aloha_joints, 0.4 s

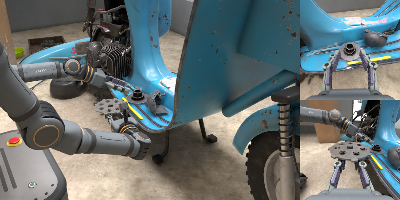R joints 17 -8 45 87 -80 61, 473 87 275, 9 100 0, 100 -9 0, 20. L joints -2 15 86 -139 27 -30, 606 262 269, 86 -19 -48, -21 -98 0, 58. Torso joints 205. Camera 68 -874 857, 45 77 -46, 86 -51 -1
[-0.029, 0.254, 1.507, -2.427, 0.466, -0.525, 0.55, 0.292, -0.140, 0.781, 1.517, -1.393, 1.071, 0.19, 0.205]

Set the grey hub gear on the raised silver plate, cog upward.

[0.140, 0.183, 1.253, -2.347, 0.420, -0.701, 0.55, 0.292, -0.140, 0.781, 1.519, -1.394, 1.071, 0.00, 0.205]
